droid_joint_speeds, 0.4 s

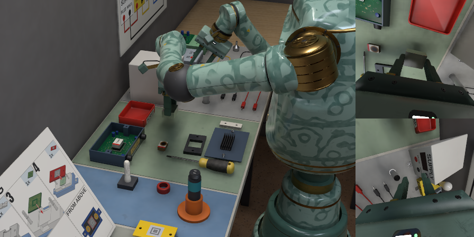R joints 13 15 -7 138 132 147 48, 416 -244 144, 50 0 -87, 87 -2 50, 35. L joints 75 -1 -88 72 102 -104 106, 459 -61 72, 1 0 -100, 1 -100 0, 50. Torso joints 359. Base. Camera 55 1294 900, 23 -82 -52, -96 -27 1

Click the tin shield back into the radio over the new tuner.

[0.00, 0.00, 0.00, 0.00, 0.00, 0.00, 0.00, 0.68, 0.14, 0.38, 0.15, 0.06, 0.21, -0.12, -0.32, 0.63, 0.000, 0.000, 0.000, 0.000]
